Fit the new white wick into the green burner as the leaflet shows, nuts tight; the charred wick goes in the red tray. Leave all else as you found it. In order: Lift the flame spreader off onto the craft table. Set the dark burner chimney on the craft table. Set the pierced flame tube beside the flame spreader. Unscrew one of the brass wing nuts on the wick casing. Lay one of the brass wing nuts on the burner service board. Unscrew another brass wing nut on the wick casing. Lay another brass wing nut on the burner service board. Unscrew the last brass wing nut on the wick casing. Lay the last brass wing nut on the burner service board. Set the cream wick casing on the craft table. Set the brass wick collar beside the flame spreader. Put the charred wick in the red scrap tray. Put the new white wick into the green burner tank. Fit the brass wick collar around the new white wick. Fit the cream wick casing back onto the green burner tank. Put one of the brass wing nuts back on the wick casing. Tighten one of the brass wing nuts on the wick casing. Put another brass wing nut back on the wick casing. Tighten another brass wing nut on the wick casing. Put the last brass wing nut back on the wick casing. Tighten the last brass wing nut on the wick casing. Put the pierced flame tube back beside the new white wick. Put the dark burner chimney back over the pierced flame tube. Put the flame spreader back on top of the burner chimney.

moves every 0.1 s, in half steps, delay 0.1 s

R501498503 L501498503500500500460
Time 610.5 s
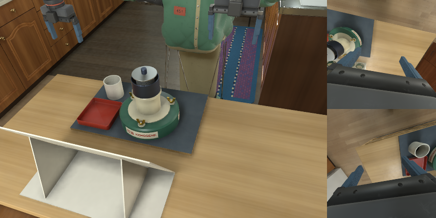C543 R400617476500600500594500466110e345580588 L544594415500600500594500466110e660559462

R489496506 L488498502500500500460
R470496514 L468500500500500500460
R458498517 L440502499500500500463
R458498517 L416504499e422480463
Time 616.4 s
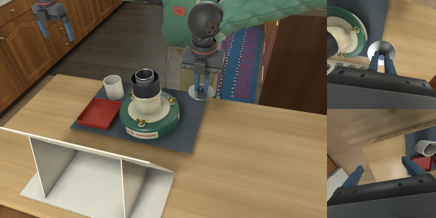C543 R391617479500600500594500466110e344583595 L527630399500600500594500466017e644569448

L587558478e551536513
L587556478e551540513
L587556478e548540514
L587564478
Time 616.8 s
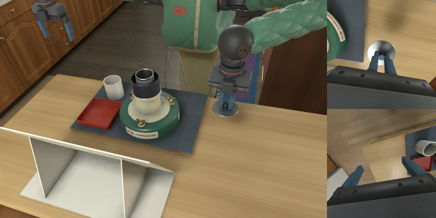C543 R391617479500600500594500466110e344583595 L546644393500600500594500466017e658577453

L578570480
L558572485
L536576491e507536494
L516562498e494524489
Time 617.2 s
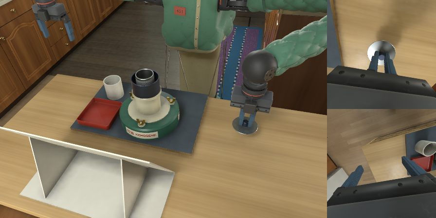C543 R391617479500600500594500466110e344583595 L559660389500600500594501466017e666586455

L506540502e491514490
L501518503
L501504503
L501500503
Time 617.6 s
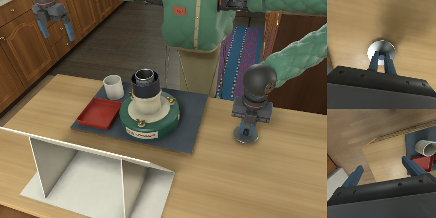C543 R391617479500600500594500466110e344583595 L560666389500600500594500466017e666588455

hold
hold
L501500503500500500518
hold
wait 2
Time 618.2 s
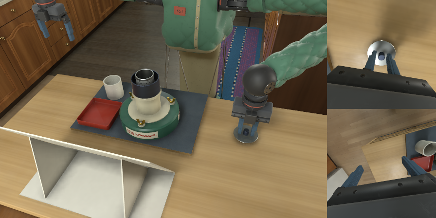C543 R391617479500600500594500466110e344583594 L560667390500600500594500466035e666588455

L502484501
L502458501
L499430502
L494404504e487470499
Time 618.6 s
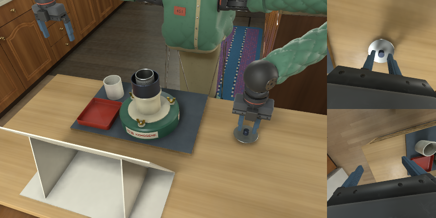C543 R391617479500600500594500466110e344583595 L560659389500600500594500466035e667586456

L489392506e481458499
L482386508e476456496
L472392510e466456492
L460400512
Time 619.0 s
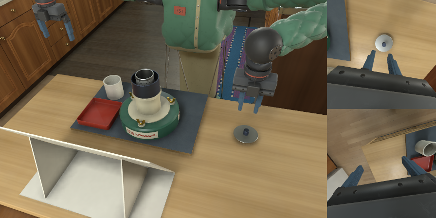C543 R391617479500600500594500466110e344583595 L555636391500600500594500466035e664577457

L444402515500500500540
L433416520500500500540
L423428524500500500540e430456475
L412442528500500500540e422456474
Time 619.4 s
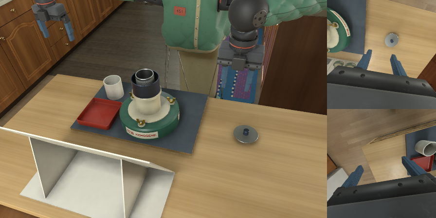C543 R391617479500600500594500466110e344583594 L541617395500600500594500466075e653567454

L403454529500500500536e415464471
L399470529e411474469
L396482530e406476470
L399490529e408480472
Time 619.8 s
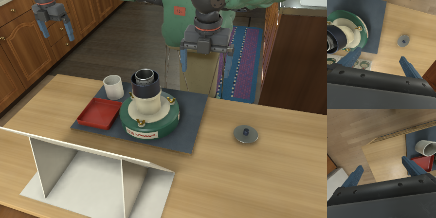C543 R391617479500600500594500466110e344583594 L518610401500600500594500466110e636559449

L396496530e403486473
L398502531e402490474
L396504532e397492476
L396506530e398496479
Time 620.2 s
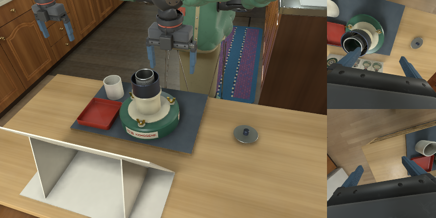C543 R391617479500600500594500466110e344583594 L495610407500600500594500466110e616555445

L413506527e409500484
L438502519
L462498512
hold
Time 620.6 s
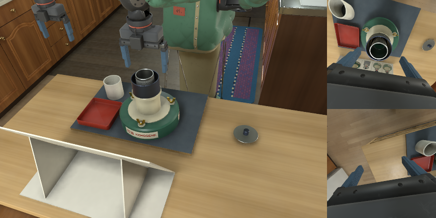C543 R391617479500600500594500466110e344583594 L479612411500600500594500466110e603553443

hold
hold
hold
L499514502
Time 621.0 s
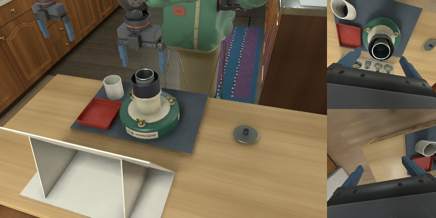C543 R391617479500600500594500466110e344583594 L479612412500600500594500466110e602553443

L499532502
L504550502
L504558500e489528485
L504550500
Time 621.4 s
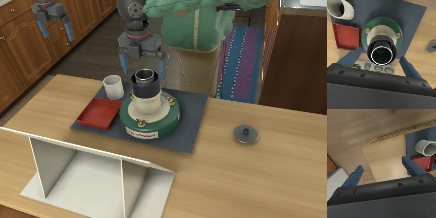C543 R391617479500600500594500466110e344583594 L479620412500600500594500466110e602557441

L503534503
L503516503
hold
hold
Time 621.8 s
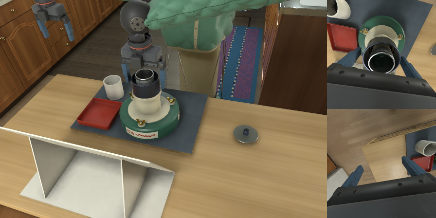C543 R391617479500600500594500466110e344583594 L479627412500600500594500466110e602560440

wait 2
L502496501500500500460
L502496501500500500460
L502498501500500500460
L504498502500500500460
